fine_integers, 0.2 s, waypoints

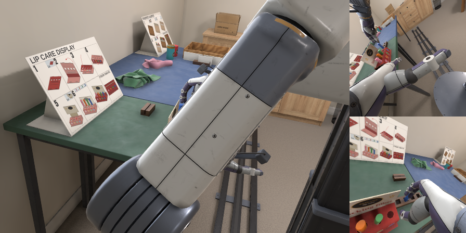R 376 -309 913, 21 14 -97, 80 -59 9, 41, tips 15 19 124, 24 75 126, 7 75 125, -10 41 62, -22 39 58. L 179 8 835, -4 -2 -100, -29 96 -1, 96, tips 123 -21 42, 27 -144 97, 4 -153 102, -18 -145 97, -39 -123 85. Base. Camera 113 626 1350, 28 -84 -46, -93 -36 10
37592,-30875,91346,-27436,-14088,-4022,4104,1524,1873,12416,2383,7482,12557,681,7474,12480,-993,4078,6162,-2162,3926,5791,17886,803,83511,4470,-30689,186,9600,12278,-2118,4197,2682,-14373,9659,397,-15338,10197,-1810,-14498,9744,-3870,-12293,8486,0,0,0

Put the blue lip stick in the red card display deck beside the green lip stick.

40459,-34672,91149,-26301,-15580,-4022,4098,1532,1885,12419,2347,7473,12477,684,7480,12476,-993,4078,6362,-2150,3915,5931,17884,828,83491,4467,-30683,191,9600,12308,-2080,4268,2687,-14375,9657,360,-15314,10136,-1855,-14565,9684,-3874,-12291,8490,-3,-7,1
